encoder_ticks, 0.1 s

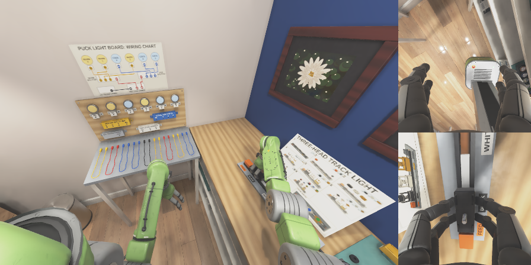R joints 2 41 20 36 138 115 16, 676 -237 63, 4 -7 -100, -55 83 -8, 29, tips 18 -21 145, 18 24 146, -18 24 146, -18 -21 145. L joints 8 -38 70 82 63 -152 144, 391 244 78, 0 0 -100, 0 -100 0, 126, tips 18 74 147, 18 -74 147, -18 -74 147, -18 74 147. Torso joints 748. Base. Camera 120 19 767, 77 17 -62, 22 -98 0
2072,2516,2271,2456,3617,3359,2231,29,18,-21,145,18,24,146,-18,24,146,-18,-21,145,2144,1618,2843,2985,2765,324,3691,126,18,74,147,18,-74,147,-18,-74,147,-18,74,147,748,0,0,2048

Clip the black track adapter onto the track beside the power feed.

2071,2514,2270,2458,3617,3355,2234,15,18,-12,142,18,10,142,-18,10,142,-18,-8,141,2144,1619,2841,2986,2764,325,3690,126,18,74,147,18,-74,147,-18,-74,147,-18,74,147,748,0,0,2048
